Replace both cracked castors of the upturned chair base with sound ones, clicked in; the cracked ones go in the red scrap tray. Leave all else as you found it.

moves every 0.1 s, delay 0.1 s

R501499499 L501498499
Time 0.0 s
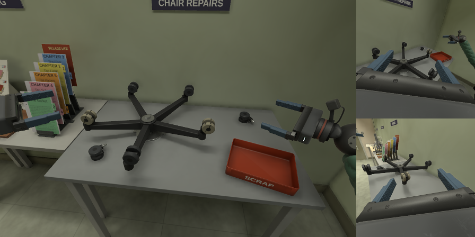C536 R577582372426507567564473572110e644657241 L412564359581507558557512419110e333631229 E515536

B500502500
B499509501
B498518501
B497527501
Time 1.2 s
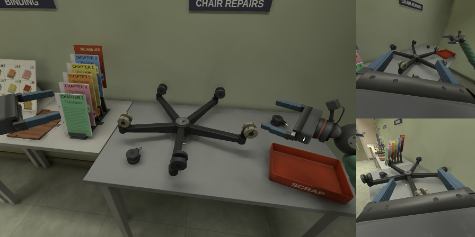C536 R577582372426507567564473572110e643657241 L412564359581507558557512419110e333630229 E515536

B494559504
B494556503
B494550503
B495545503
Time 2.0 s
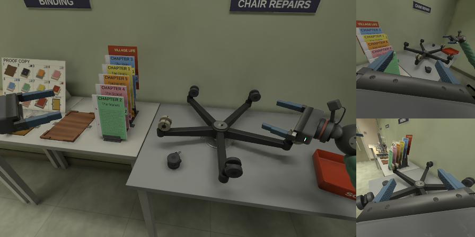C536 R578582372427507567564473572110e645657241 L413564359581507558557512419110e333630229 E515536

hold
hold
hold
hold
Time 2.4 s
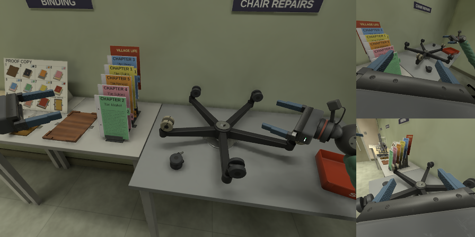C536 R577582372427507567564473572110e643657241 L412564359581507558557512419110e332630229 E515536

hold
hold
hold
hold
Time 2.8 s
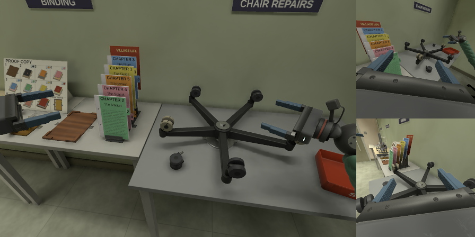C536 R577582372426507567563473572110e644657241 L412564359581507558557512419110e333630229 E515536

E497500
E479501
E449502
E419502
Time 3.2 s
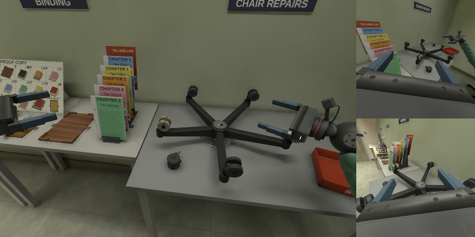C536 R567582377422507562558473576110e642657251 L403564353577507564563512423110e333630217 E511536

E404503
E411502
E439502
hold
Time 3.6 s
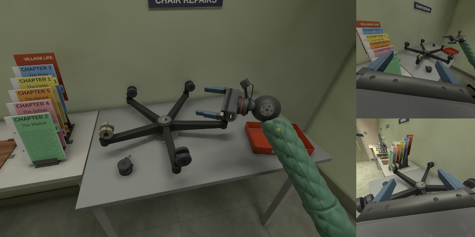C536 R510581391405507530527473592110e625657300 L365564311549507587586512450110e348630159 E491537

hold
hold
hold
hold
hold
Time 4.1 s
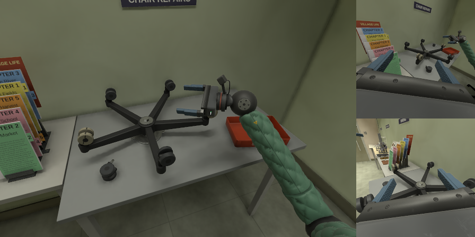C536 R502581391404507526523473593110e622657306 L362564305545507589588512454110e351630152 E488537

R499499498501500499476
R496499497503499497500
R491500495505498495500
R487501494507497493500
R482502491510496490500
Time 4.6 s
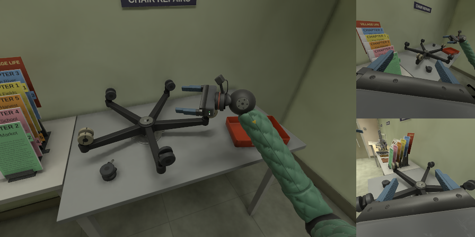C536 R499582390404511525520467592086e622655309 L362564305545507589588512454110e351630152 E488537

R479502490512495488500
R477502490513495487500
R476503490514495486500
R477503489514495486500
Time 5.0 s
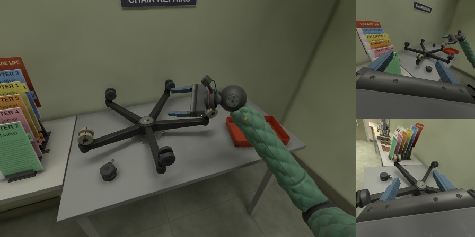C536 R490583387405524521507449586086e621649319 L362564305545507589588512454110e351630152 E488537

R477503489514495486500
R477504490514495486500
R477504490513495486500e484485527
R477504490513494486500e482485527
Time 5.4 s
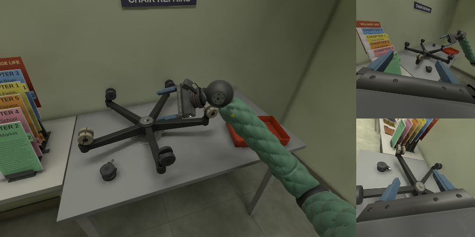C536 R480585383410538521489433573086e617642330 L362564304545507589588512454110e351630152 E488537

R477504490513494486500
R477504491514495486500
R477504490514495486500
R478505491514495486500
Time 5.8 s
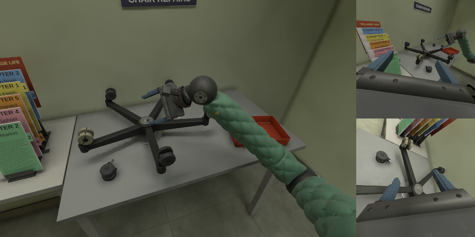C536 R470588379418552523469424558086e610635341 L362564304545507589588512454110e352630152 E488537

R478505491514495486500
R477505491514495486500
R477504491513495486500
R478504491513495486500
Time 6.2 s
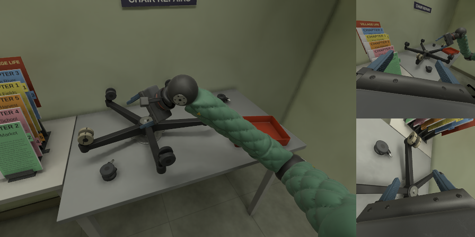C536 R460591375427562529450423539086e601627351 L362564304545507589588512454110e352630152 E488537

R479504491513495486500
R478505491514495486500e470483520
R478505492513495486500e469484519
R478505492514494486500e468482518
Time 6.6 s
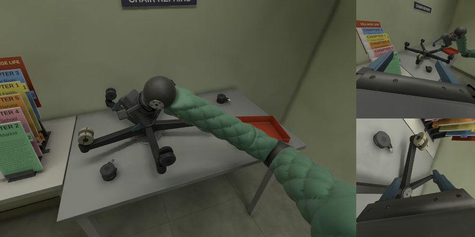C536 R450593372439569537432429520086e589620359 L362564304545507589588512454110e352630152 E488537

R479504492514495486500
R478504491514495486500
R478505492513495486500
R478505492513495486500
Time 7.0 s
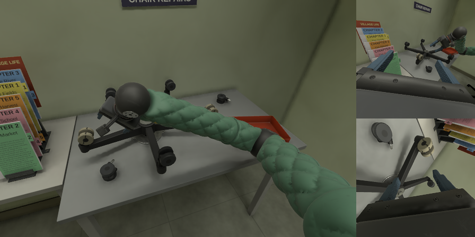C536 R440596369450572547418443502086e576610367 L362564304545507589588512454110e352630152 E488537

R479505492513495487500
R479505492514494487500e469473513
R478505492514494486500e470455518
R478505492513495486500e470438521
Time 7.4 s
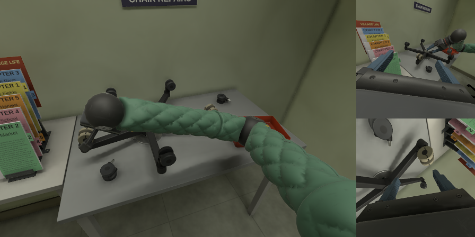C536 R431599366460571558409461485086e564597373 L363564304545507589588512454110e352630152 E488537

R479506493513495486500e466430518
R479507493513495487500e464432513
R481507493513495487500e461432508
R483506493511496488500e462440504
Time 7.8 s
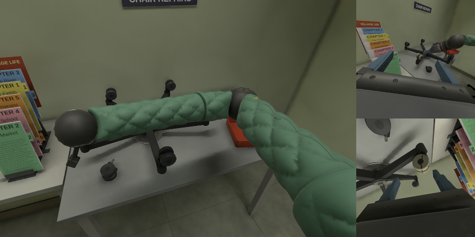C536 R422602364469565569405484473086e550568379 L363564304545507589588512454110e352630152 E488537

R487505494508497491500e468454500
R492503496505498494500e479473499
R496501498503498496500
hold
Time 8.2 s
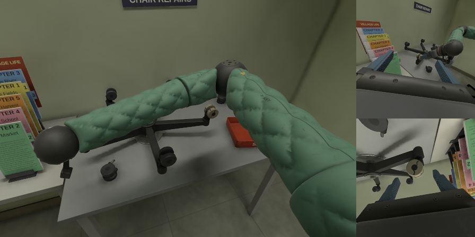C536 R417605362474561575405499468086e541555379 L363565304545507589588512454110e353630152 E488537

hold
R501499499
hold
hold
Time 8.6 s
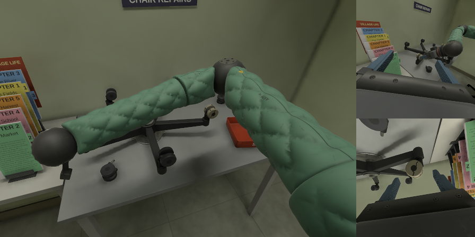C536 R416606362474561575405500468086e541555379 L363565304545507589588512454110e353630152 E488537

hold
R501498499501500500500
hold
hold
hold
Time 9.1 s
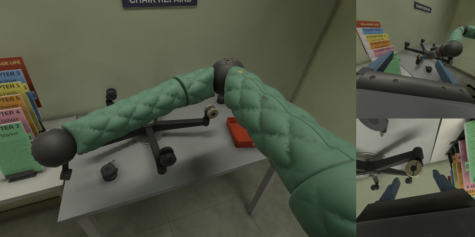C536 R416605362474560576405500468086e540555379 L363565304545507589588512454110e353630152 E488537

hold
R502498498
R502497498
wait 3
R501500502
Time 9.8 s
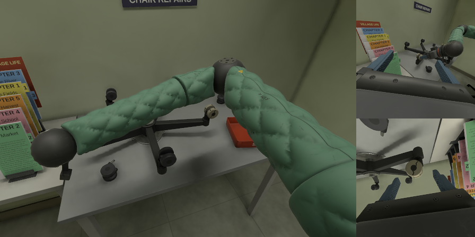C536 R416605362474560576405500468086e541555379 L363565304545507589588512454110e353630152 E488537

R500503505
R498507511
R496511516
R494514520
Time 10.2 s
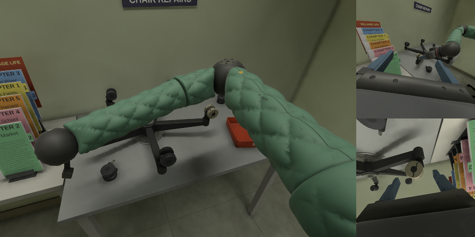C536 R415608366474560576405500468086e541556379 L363565304545507589588512454110e353630152 E488537

R494516521
R495514518
R496510514
R498505509
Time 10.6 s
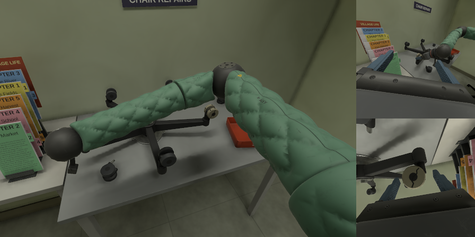C536 R412615374475560576405500468086e542558379 L363565304545507589588512454110e353630152 E488537

R500503505
hold
hold
R501498499500500500460
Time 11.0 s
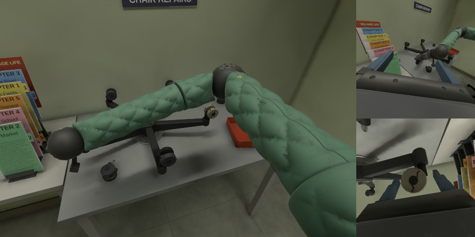C536 R412616375474560576405500468086e542559379 L363565304545507589588512454110e353630152 E488537

R501498499500500500460
R501498499500500500460
R501498499500500500460
R501498499500500500460
R501498499500500501490
